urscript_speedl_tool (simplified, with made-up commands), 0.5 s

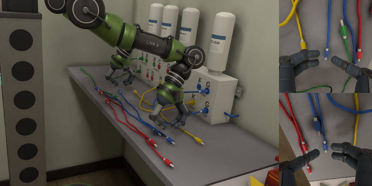R 131 393 787, 9 99 -9, 89 -4 45, 24, tips 0 -21 129, 12 20 130, -12 20 130. L -51 394 1189, 8 99 15, -96 12 -27, 24, tips 0 21 130, 12 -20 130, -12 -20 130. Base. Camera 436, 3 34 94, 100 -9 0

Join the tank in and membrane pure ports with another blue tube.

right: speedl(in_tool([0.005, -0.002, 0.062, 0.02, -0.02, 0.00]), a=5)
right: rq_move(224)
right: set_thumb([0.000, 0.003, 0.000])
right: set_index([0.000, -0.003, 0.000])
right: set_middle([0.000, -0.003, 0.000])
left: speedl(in_tool([0.006, 0.004, 0.062, -0.10, -0.01, 0.01]), a=5)
left: rq_move(216)
left: set_thumb([0.000, 0.002, 0.002])
left: set_index([0.000, 0.001, 0.002])
left: set_middle([0.000, 0.002, 0.002])
set_base([0.000, 0.000, 0.000])
